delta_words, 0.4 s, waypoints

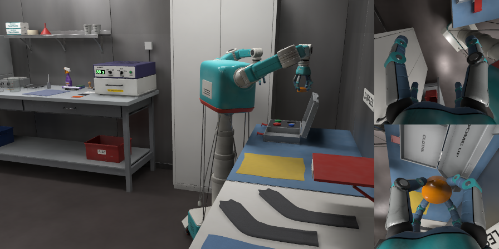R 654 300 1975, 0 100 0, 67 0 -74, 52, tips 0 -33 122, 34 0 122, 0 33 122, -32 0 122. L 496 340 2541, 0 100 1, 27 0 -96, 126, tips 0 73 123, 73 0 123, 0 -73 123, -73 0 123. Base. Camera 628, 0 25 97, 100 1 0

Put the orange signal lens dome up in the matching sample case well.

R right 11 down 28 away 93 cw 1 close 14t500510497i484500495m500485495r514500495 L right 0
